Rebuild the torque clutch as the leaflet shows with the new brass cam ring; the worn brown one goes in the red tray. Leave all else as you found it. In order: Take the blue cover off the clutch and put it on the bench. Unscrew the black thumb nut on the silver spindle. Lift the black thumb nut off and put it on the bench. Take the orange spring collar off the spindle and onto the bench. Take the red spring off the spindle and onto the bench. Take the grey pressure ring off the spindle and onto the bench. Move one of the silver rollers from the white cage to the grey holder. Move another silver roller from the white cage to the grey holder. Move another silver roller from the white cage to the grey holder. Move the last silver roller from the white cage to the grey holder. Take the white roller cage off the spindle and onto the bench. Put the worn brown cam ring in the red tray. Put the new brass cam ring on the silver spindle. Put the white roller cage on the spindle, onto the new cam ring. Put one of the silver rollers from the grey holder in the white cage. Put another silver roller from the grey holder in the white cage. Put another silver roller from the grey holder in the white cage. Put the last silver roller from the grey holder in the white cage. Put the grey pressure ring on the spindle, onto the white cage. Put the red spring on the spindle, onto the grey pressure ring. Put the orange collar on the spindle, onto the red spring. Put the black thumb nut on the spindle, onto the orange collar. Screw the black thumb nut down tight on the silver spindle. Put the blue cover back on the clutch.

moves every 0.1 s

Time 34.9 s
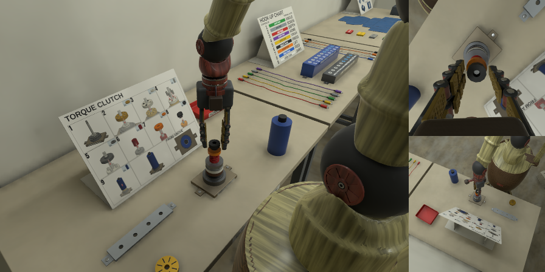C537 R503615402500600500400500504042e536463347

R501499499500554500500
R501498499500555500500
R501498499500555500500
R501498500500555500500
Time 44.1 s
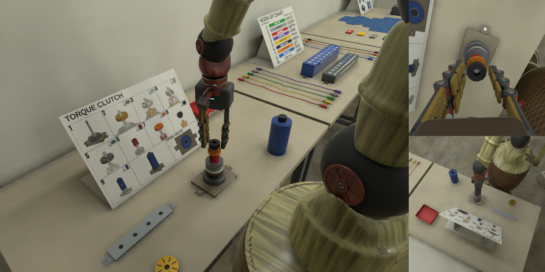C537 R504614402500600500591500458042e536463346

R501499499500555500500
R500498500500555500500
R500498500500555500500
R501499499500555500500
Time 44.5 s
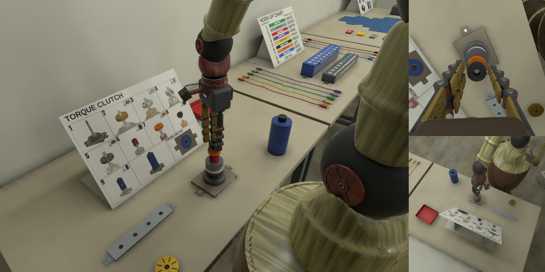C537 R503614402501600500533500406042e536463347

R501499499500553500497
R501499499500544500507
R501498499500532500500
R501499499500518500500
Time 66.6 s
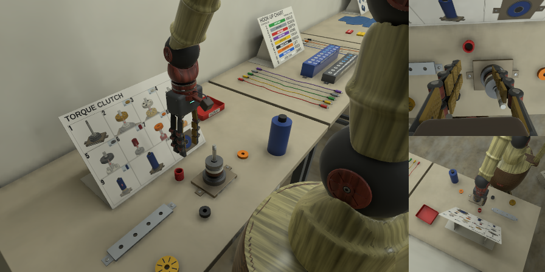C537 R485617404499600501565500576058e525468353

R541484495
R540497495
R536509496
R526524497
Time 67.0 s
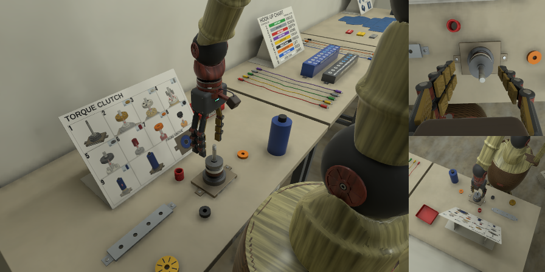C537 R501618403499600500565501576074e533464349

R516533498
R508531499
R503522499501501499487
R501512498
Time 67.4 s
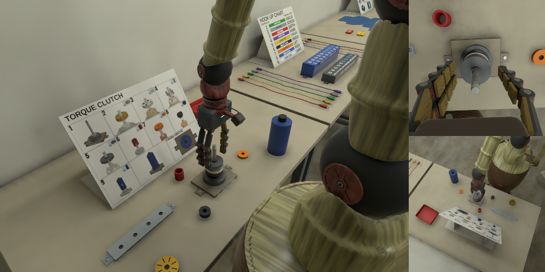C537 R504630403500600500566500576074e530470357

R501507497
hold
hold
hold
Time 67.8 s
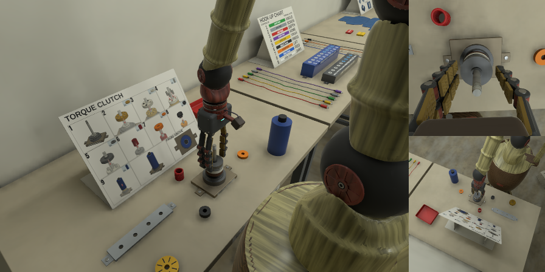C537 R504631402500600501566499576062e529471358

R501499500500500500481
hold
hold
hold
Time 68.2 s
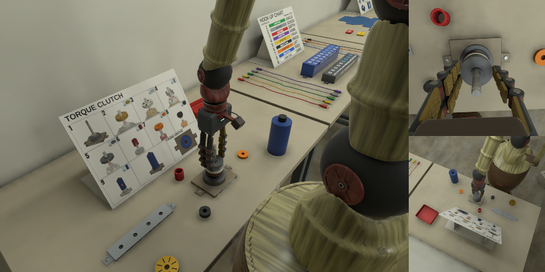C537 R504631402500600501566499576054e529471358

hold
hold
R500498499500500500490
hold
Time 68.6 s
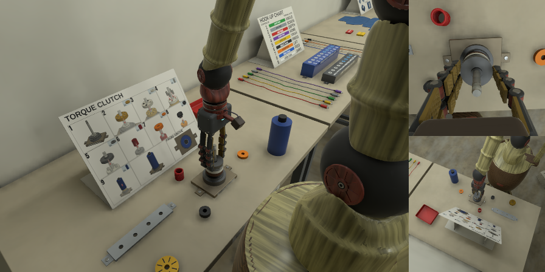C537 R504631402500600501566499576054e529471358

hold
hold
hold
hold
hold
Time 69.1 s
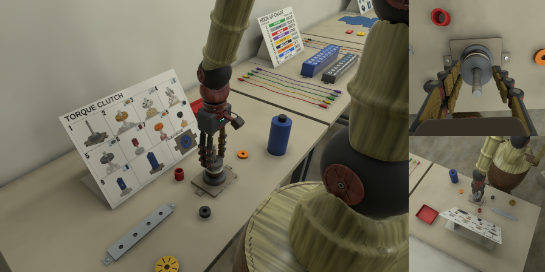C537 R504631402500600500566499576054e529471358

R501492500
R501484500
R501473499
R501464499
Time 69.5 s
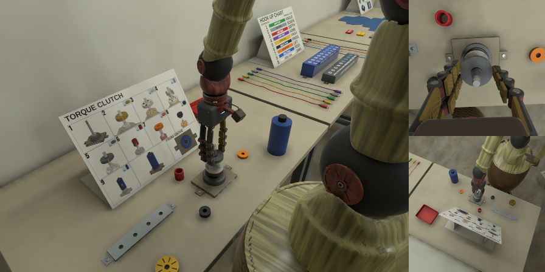C537 R504624402500600501566499576054e532468354

R500459499
R500459499
R501463500
R503468501
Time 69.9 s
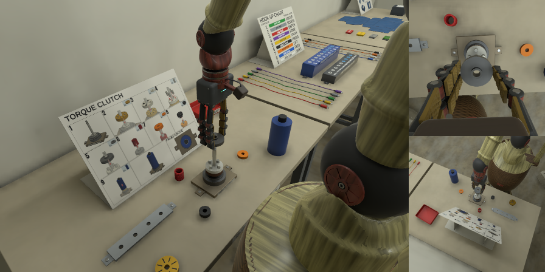C537 R504608402500600501565499576054e538461343

R511480502
R522494503
R534508505
R542517506
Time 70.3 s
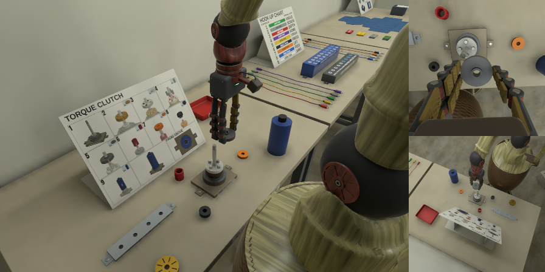C537 R514608404500600500566500576054e542459341

R545524506
R545529507
R542533506
R538537505
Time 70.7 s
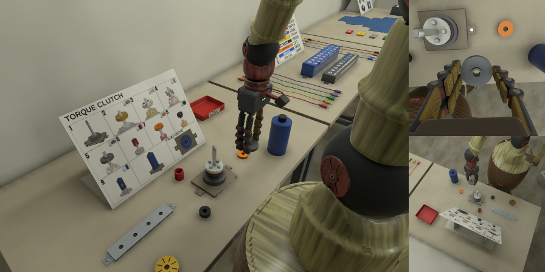C537 R532621407499600500566501576054e545463350

R532541504
R527544503
R519546501
R511544500
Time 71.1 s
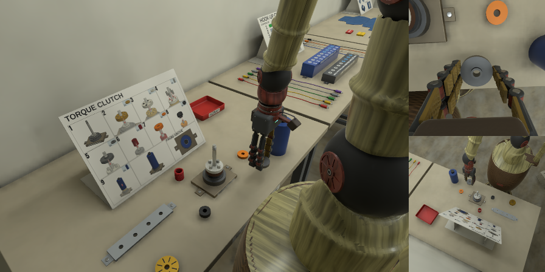C537 R542640409500600500566500575054e548474366

R504535498
R501524499501499500507
R500513498
R500507498500500500514
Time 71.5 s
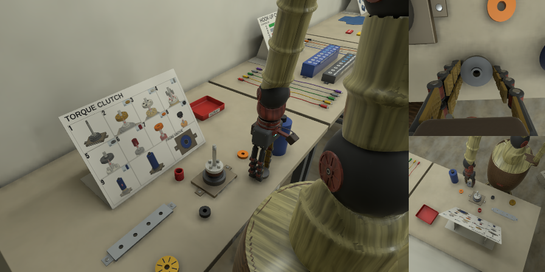C537 R542650409500600500565500576054e547482375

R500502499500500500510
hold
hold
hold
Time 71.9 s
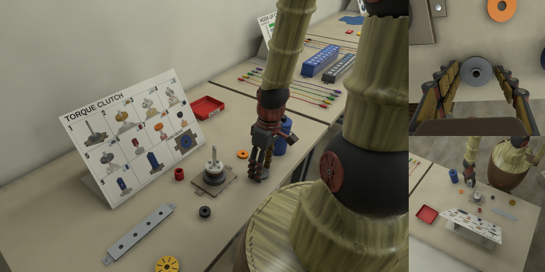C537 R542651409500600500565500576064e547483376

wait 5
R500499498
hold
R500498498
R500498498
hold
R500497499
R500491499
R500483499
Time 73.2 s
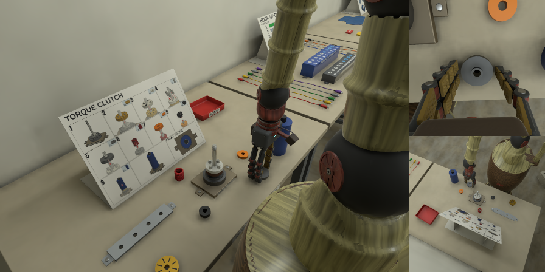C537 R542650409500600500565500576064e547482375

R500469499501501500500
R498456499501502500500
R492448499500504500500
R486446498499505500500
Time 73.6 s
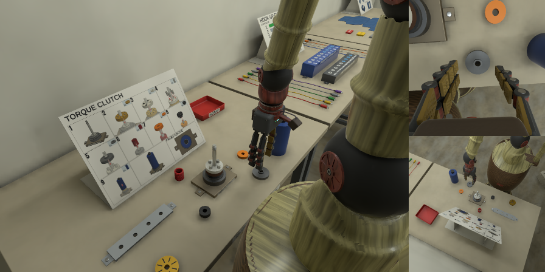C537 R541634408500600501567499574064e548471362

R477448499499506500500
R470452498499507500460
R463456498499507500460
R458461498499507500460
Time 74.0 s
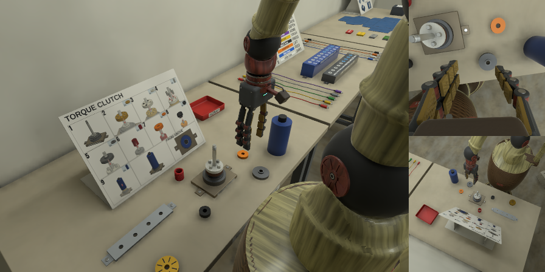C537 R529614408501600501574499567064e546461347

R454469497499507501500
R452478497500507501460
R455491497500507501462
R460505498499507501500
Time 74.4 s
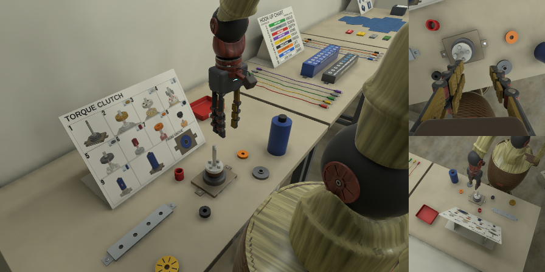C537 R510605407502600501580498559040e541459342

R469522498499507502500
R477535498500507502500
R487543499500506501500
R494544499500506501500
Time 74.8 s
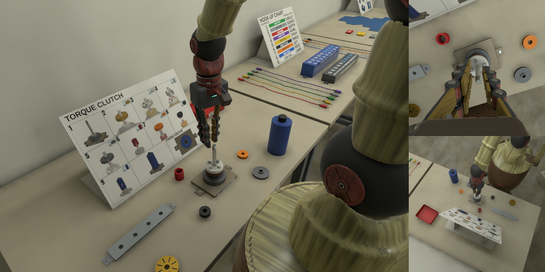C537 R500618406501600500586499551019e532465352

R498535499
R500522498501503501500
R501509499
R501502499
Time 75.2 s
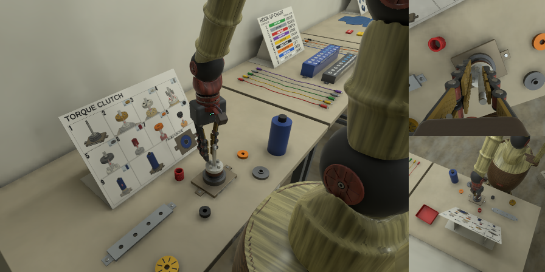C537 R499629406501600500588499547019e528471359

hold
hold
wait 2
R501499500
hold
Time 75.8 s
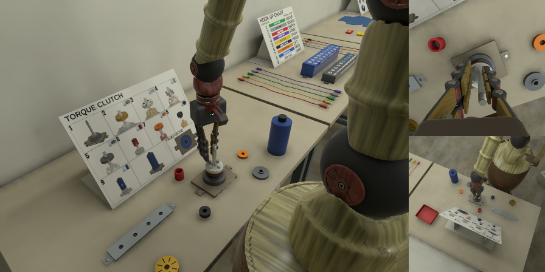C537 R499629407500600501588499547019e528471359

hold
hold
R501502500
R501506499
R501509499499499500500
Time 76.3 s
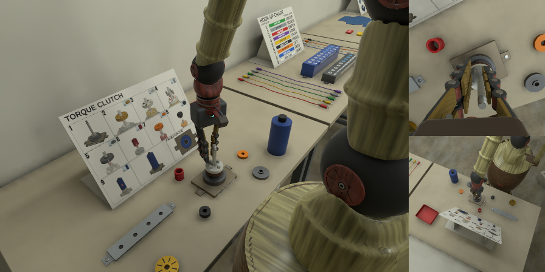C537 R499631407500600500588500547019e527472360

R501509499500499500496
R501508499
R501505498
R501501499500500500506
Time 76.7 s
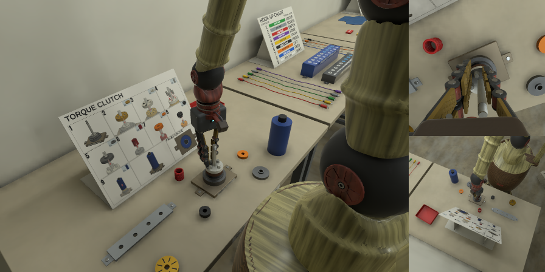C537 R499634407500600500588499548019e526474362

hold
hold
R500499500500500501485
hold
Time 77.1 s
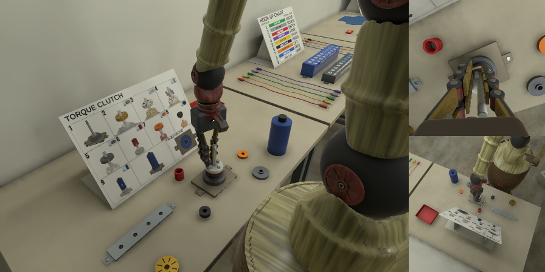C537 R499634407500600500588500548015e526474362

R501499499500500500500
hold
hold
hold
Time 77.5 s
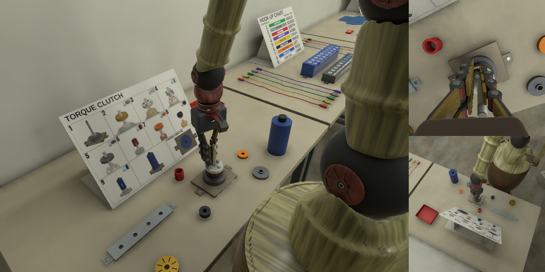C537 R500634407500600500588500548009e526474362

hold
hold
hold
hold
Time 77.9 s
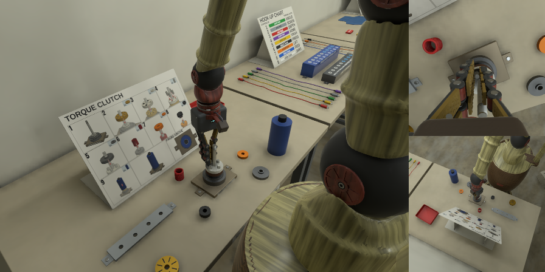C537 R500634407500600500588500548008e526474362

hold
hold
R500491499
R500484499
R500475500
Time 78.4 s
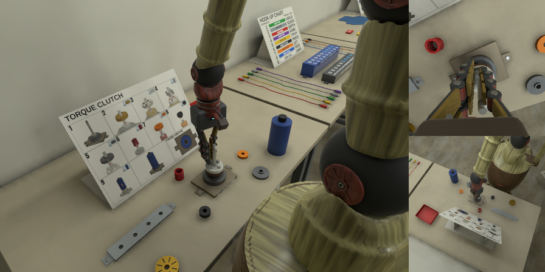C537 R499631407500600500588500548008e527472360

R498473499
R488478497
R478489492
R467500483
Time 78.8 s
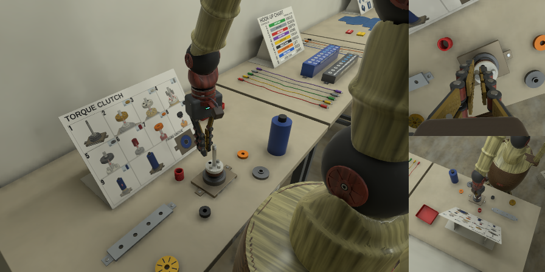C537 R495623405500600500588499548008e528469355

R460506473
R460510465
R462511461
R464512459
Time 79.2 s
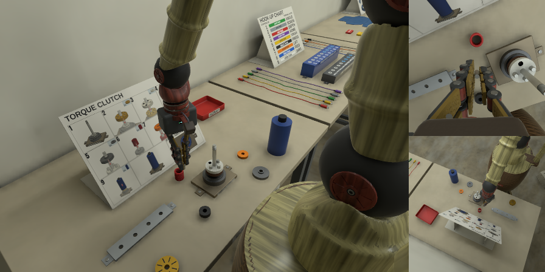C537 R478627392501600501588498548008e518471351

R465513459
R467514458
R468515458
R468515457
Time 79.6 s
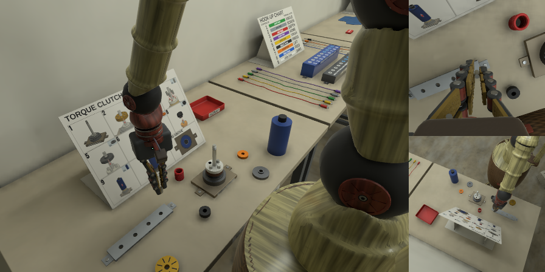C537 R463634375501600501588498548008e507474345

R469515456
R471515456
R471514457
R473514459
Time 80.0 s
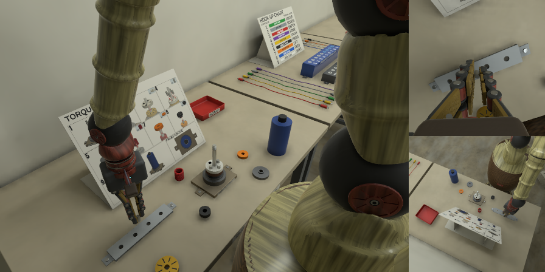C537 R450640357501600501588498548008e496479338

R476513462
R483509472
R491505482
R497501492
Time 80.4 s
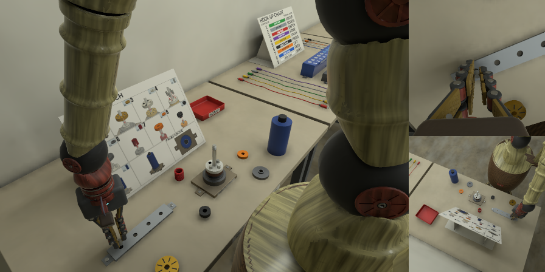C537 R442645344501600501588499548008e490483332

hold
hold
hold
R501499500
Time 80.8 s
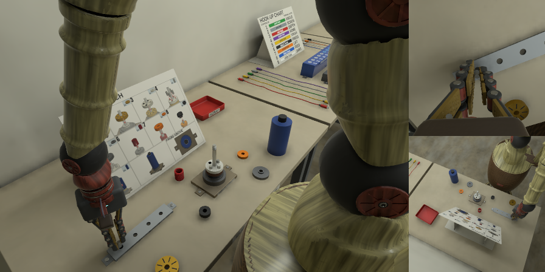C537 R442645344500600500588500548008e489483332

hold
R502499502
R502500503
R502501502
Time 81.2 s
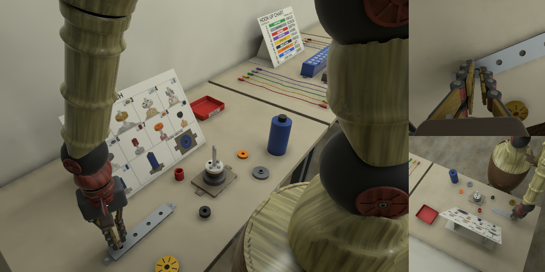C537 R442646345500600500588500548008e489484332

R501503500
R501504500
R501504500
R501503500500500501506
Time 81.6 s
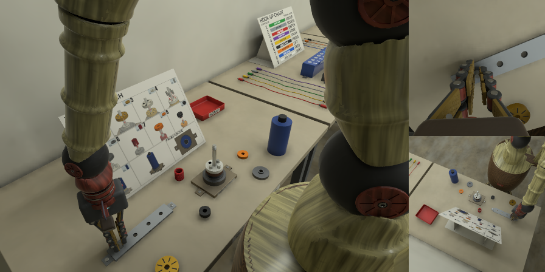C537 R442648345500600500588500548008e488485332

R501502500
R502500500500500500514
R501499500500500500510
hold
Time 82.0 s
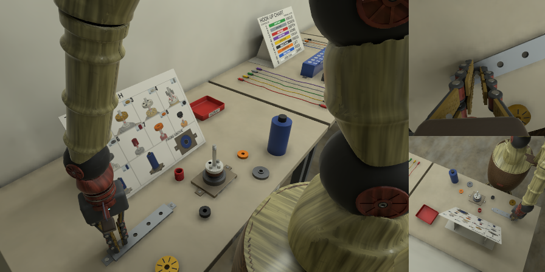C537 R442649344500600500588500548014e487486333

hold
hold
hold
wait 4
R502498501
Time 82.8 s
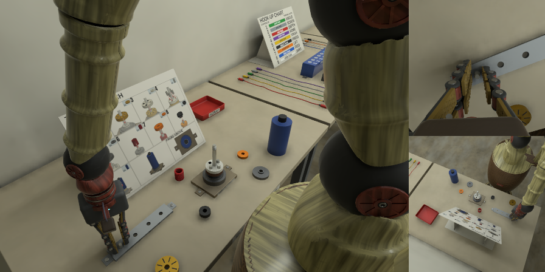C537 R442649344500600500588500548019e487486333

hold
hold
hold
R501492500
R502484500
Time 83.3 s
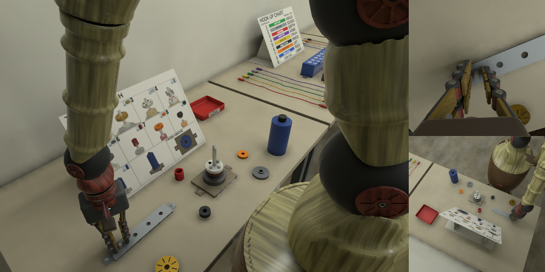C537 R442648345500600500588500548019e488485333

R507474503500499500500
R515469507500497500500
R526468514500494500500
R536472520500492500500
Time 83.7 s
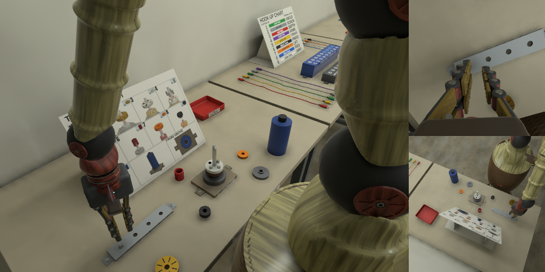C537 R447637348499600500585500552019e498477332

R542477525500491499500
R544480526500489499500
R545483527500488499500
R546485528500488499500
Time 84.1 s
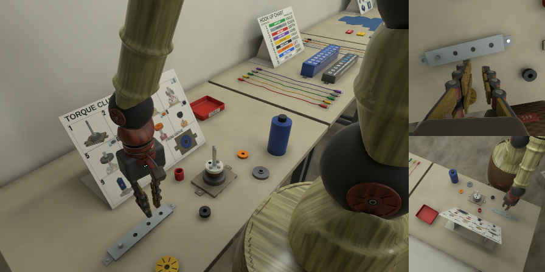C537 R465628358499600500577501564019e513469335

R546487529501488499500
R546489529501488499500
R546490530501489499500
R546491531501489499500
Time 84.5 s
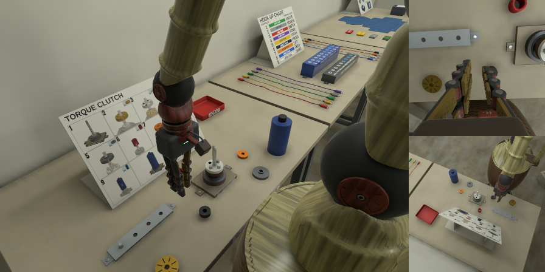C537 R484624370499600499565501576019e526464338

R545492532501488499500
R544493533501488498500
R544495534501488498500
R542498535501488498500
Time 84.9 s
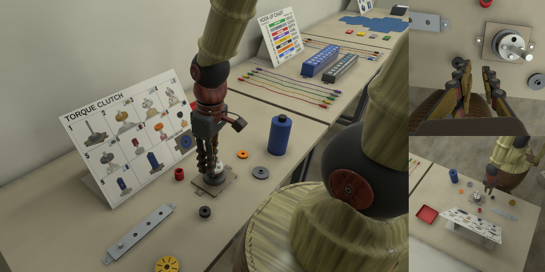C537 R502621384499600499550501586019e535463341

R534503534501489499500
R523508531501490499500
R508516524501491498500
R495522515501493498500
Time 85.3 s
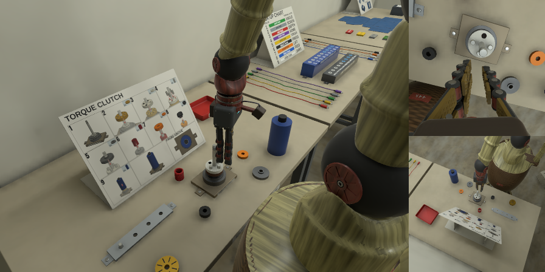C537 R512624397499600499537501593019e536466350

R491523507501496499500
R494519502501498500497
R498513499
R500507499
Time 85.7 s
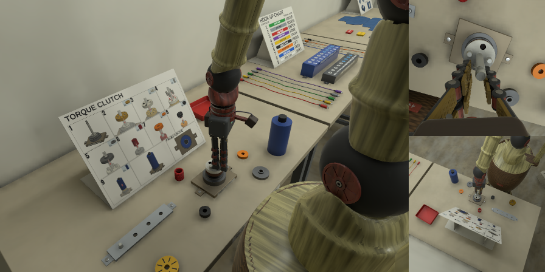C537 R509633399500600499534501594019e532471358

R501502499501500500507
hold
hold
R500499500500500500485
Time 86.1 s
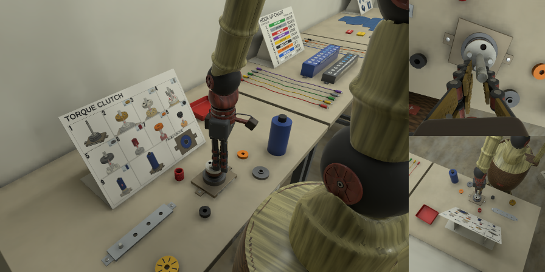C537 R509634399500600500533500594016e531471358

hold
hold
hold
hold
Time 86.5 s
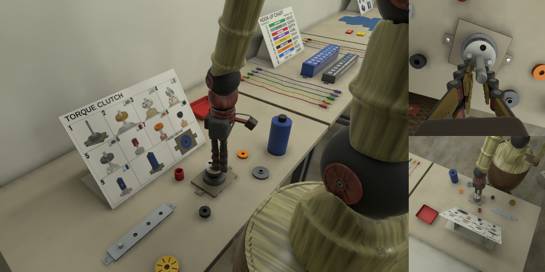C537 R509634399500600500533500594013e531472358

hold
hold
hold
hold
